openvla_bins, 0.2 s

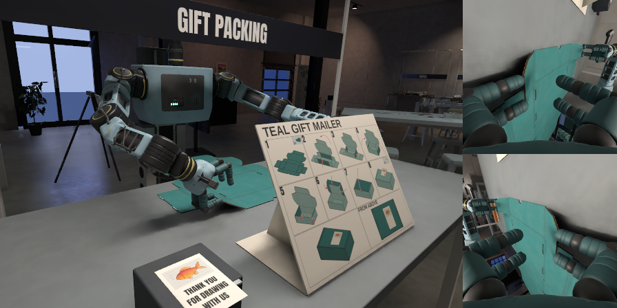R -19 101 770, 61 46 64, -48 86 -15, 37, tips 19 -28 112, 19 26 110, -19 26 110, -19 -27 111. L 239 55 976, -65 68 -35, -43 -70 -57, 37, tips 19 27 112, 19 -26 111, -19 -23 107, -19 27 111. Base. Camera 349, 3 -97 -26

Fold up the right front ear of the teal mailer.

132 120 130 128 128 128 89 128 128 128 128 128 129 128 129 129 128 128 128 124 122 122 128 128 128 88 128 128 128 128 128 129 128 127 129 128 128 128 128 128 128
